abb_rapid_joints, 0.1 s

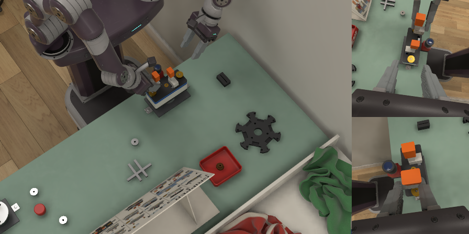R joints -14 14 29 119 74 34 33, 334 5 151, -2 54 -84, 100 3 -1, 32. L joints 17 3 25 118 42 51 43, 347 154 230, 3 -54 -84, -100 -2 -2, 46. Torso joints 677. Base. Camera 1168 -433 1833, -37 23 -90, 58 81 -3
T_ROB_R: MoveAbsJ [-14.4,13.9,29.2,119.0,74.3,33.6,33.4], vmax, fine, tool0;
T_ROB_R: g_MoveTo 32.3;
T_ROB_L: MoveAbsJ [16.7,2.8,24.5,118.4,41.7,51.3,42.5], vmax, fine, tool0;
T_ROB_L: g_MoveTo 46.1;
Set_torso [676.6];
Set_base [0.0,0.0,0.0];

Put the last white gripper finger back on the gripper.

T_ROB_R: MoveAbsJ [-17.8,15.0,30.8,116.9,78.8,32.7,32.6], vmax, fine, tool0;
T_ROB_R: g_MoveTo 0.0;
T_ROB_L: MoveAbsJ [16.7,2.7,24.5,118.5,41.8,51.3,42.5], vmax, fine, tool0;
